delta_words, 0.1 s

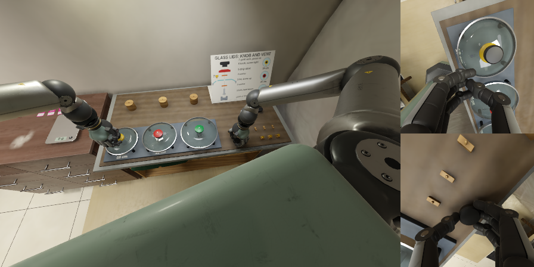R 212 698 371, 0 100 0, 73 0 -68, 35, tips 0 -23 144, 23 20 145, 0 30 147, -23 17 144. L -413 577 294, -1 100 0, 19 0 98, 0, tips 0 6 140, 23 6 141, 0 -5 147, -23 6 141. Base. Camera 736, 0 86 51, 100 0 0

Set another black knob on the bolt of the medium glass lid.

R right 0 close 15t500518493i500491498m500477494r500495499 L tipaway 0t500498499i500497502m500507497r500497502 B500500500
